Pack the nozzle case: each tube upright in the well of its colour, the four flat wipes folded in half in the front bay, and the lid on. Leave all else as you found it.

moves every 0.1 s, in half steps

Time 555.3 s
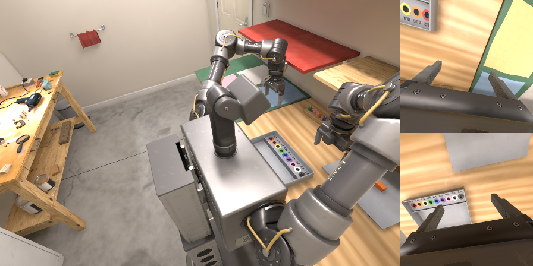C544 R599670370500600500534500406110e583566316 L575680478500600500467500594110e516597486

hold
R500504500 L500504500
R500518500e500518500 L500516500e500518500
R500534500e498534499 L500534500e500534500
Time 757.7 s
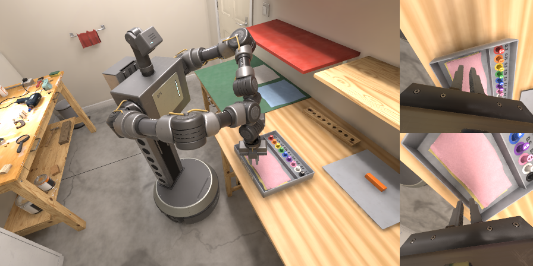C544 R532693386507600499598493481015e476606358 L540693428506600499598494481015e535597484

R475494538500530497500e499488504 L516494528500530497500e503480525
R473492540498530499500e500478513 L517492526500530497500
R473492540498530499500e502478517 L516492525500530497500
R475492541500530497500 L517492524500530497500
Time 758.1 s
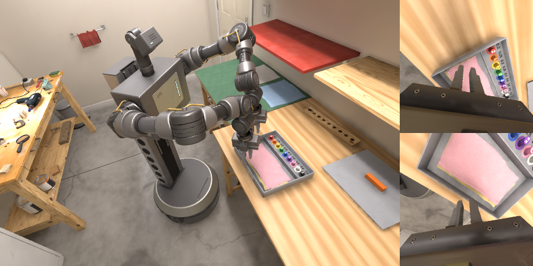C544 R526692394509600496591490460015e476603360 L544692433508600497591492460015e536593489

R478494541500528497500 L517492521500528497500
R483494535500524500500e505482519 L512494517498524499500
R487496523500518500500e504476521 L507496513498516499500
R490496515500512500500e502484514 L504496508498510499500
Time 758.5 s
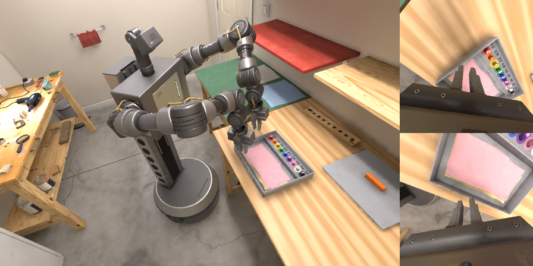C544 R523691401509599495584489446015e477600364 L546691436508600495584490447015e537591494

R494498508500506500500 L502498504500506500500
R498500503
L501500498
hold
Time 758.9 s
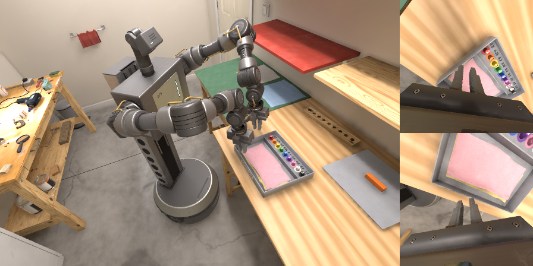C544 R522691402509599494582489444015e477599365 L546691437508600494583490445015e537591495

hold
B500500502
B500500508
B500500519
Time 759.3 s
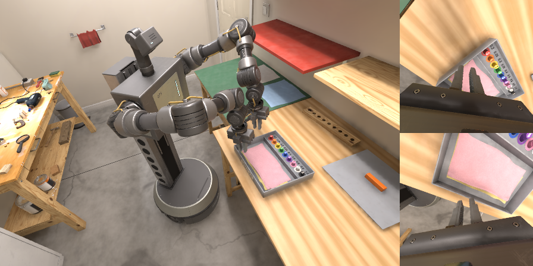C544 R523691403509599495583490445015e478599365 L547691439508600495584490446015e537591496

L500500503 B500500531
R502500504 B500500541
B500500550
R500498503 L500500503 B500500557
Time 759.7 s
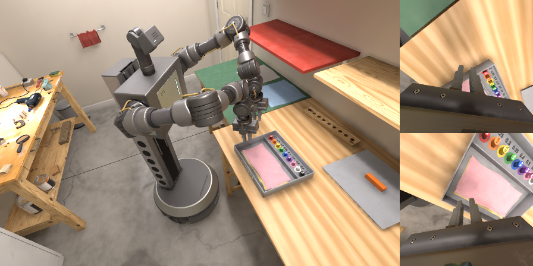C544 R532691419510599496590490457015e490599374 L550691457509600496590490457015e533591510

R499498502 B500500565
B500500570
R500500503 B500500576
L499498504 B500500578
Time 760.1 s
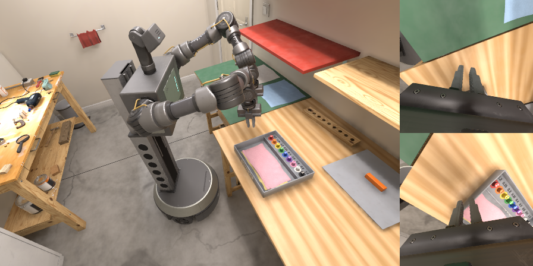C544 R540691446510599498597490477015e508599392 L550691487509600498597490477015e523591535

B500500580
B500500581
L498500499 B500500578
B500500577
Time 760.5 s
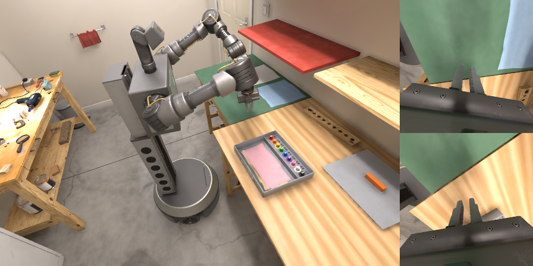C544 R543691478510599500599490501015e525599418 L543691521510600500600490501015e504591560

B500500572
B500500566
B500500560
B500500552
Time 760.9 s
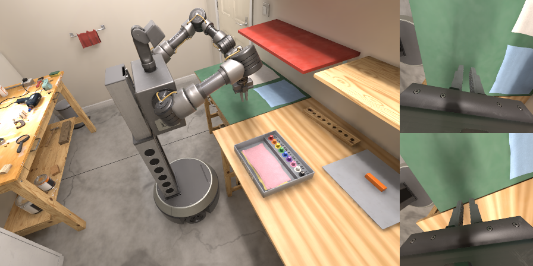C544 R539691504510599502597490520015e533599442 L531691545510600502597490520015e485591578

R500500497 B500500543
R500500497 L501500498 B500500532
L502500497 B500500523
B500500513
